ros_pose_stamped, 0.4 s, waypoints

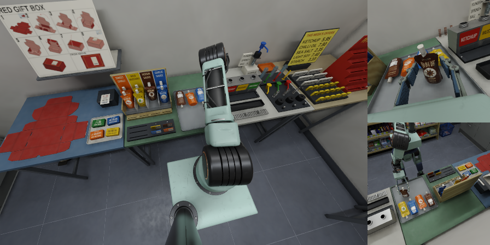R 475 -171 92, 94 -10 -33, -10 -99 0, 68. Base. Camera -15 122 758, 49 -10 -87, -20 -98 0
pose: {position: {x: 0.4747, y: -0.1706, z: 0.0916}, orientation: {x: 0.814, y: -0.041, z: 0.579, w: 0.031}}
gripper: {position: 0.0683}
base: {forward: 0.0000, left: 0.0000, turn_left: 0.000}

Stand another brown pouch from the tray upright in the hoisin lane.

pose: {position: {x: 0.4752, y: -0.1698, z: 0.0884}, orientation: {x: 0.806, y: -0.061, z: 0.587, w: 0.042}}
base: {forward: 0.0000, left: 0.0001, turn_left: 0.000}
